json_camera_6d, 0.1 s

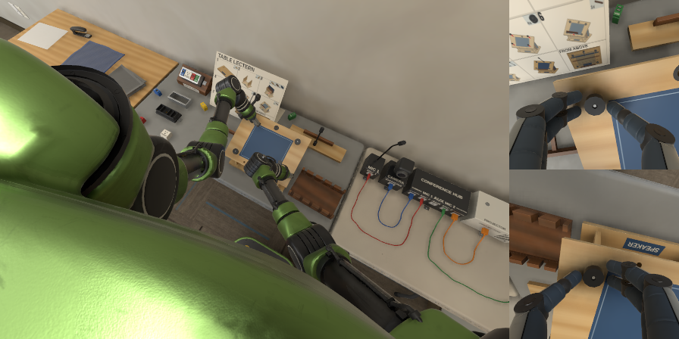R 114 24 978, 17 12 98, -97 -16 18, 33, tips 0 -25 146, 12 24 146, -12 24 147. L -14 -237 1031, 16 11 98, 69 70 -19, 33, tips 0 26 145, 12 -24 147, -12 -24 147. Base. Camera 1792, 0 -41 -91
{"right": {"position": [0.114, 0.024, 0.978], "rotation": [-0.180, 0.980, -0.085, -0.970, -0.162, 0.184], "gripper": 0.033, "thumb": [0.000, -0.025, 0.146], "index": [0.012, 0.024, 0.146], "middle": [-0.012, 0.024, 0.147]}, "left": {"position": [-0.014, -0.237, 1.031], "rotation": [0.705, -0.708, -0.041, 0.690, 0.698, -0.192], "gripper": 0.033, "thumb": [0.000, 0.026, 0.145], "index": [0.012, -0.024, 0.147], "middle": [-0.012, -0.024, 0.147]}, "base": [0.000, 0.000, 0.000]}

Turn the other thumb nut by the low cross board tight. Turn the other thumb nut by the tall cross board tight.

{"right": {"position": [0.115, 0.024, 0.978], "rotation": [0.428, 0.886, -0.178, -0.887, 0.450, 0.103], "gripper": 0.033, "thumb": [0.000, -0.026, 0.146], "index": [0.012, 0.024, 0.146], "middle": [-0.012, 0.024, 0.147]}, "left": {"position": [-0.013, -0.237, 1.030], "rotation": [0.159, -0.984, 0.080, 0.973, 0.142, -0.183], "gripper": 0.032, "thumb": [0.000, 0.025, 0.145], "index": [0.012, -0.024, 0.147], "middle": [-0.012, -0.024, 0.147]}, "base": [0.000, 0.000, 0.000]}
